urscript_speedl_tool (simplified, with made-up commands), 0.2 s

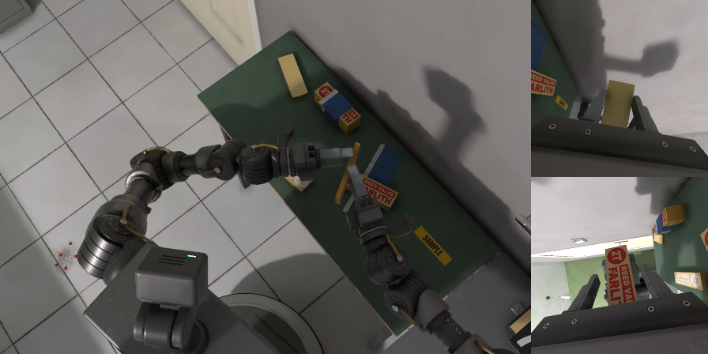R 93 1198 457, -29 -6 96, 5 100 7, 72. L 85 1195 504, 100 -5 4, -4 -100 -7, 44. Base. Camera 1400, -8 93 36, 100 9 0

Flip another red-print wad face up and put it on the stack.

right: speedl(in_tool([0.001, -0.003, 0.002, 0.00, 0.00, 0.00]), a=5)
right: rq_move(159)
left: speedl(in_tool([0.000, 0.000, 0.000, 0.00, 0.00, 0.00]), a=5)
left: rq_move(166)
set_base([0.000, 0.000, 0.00])
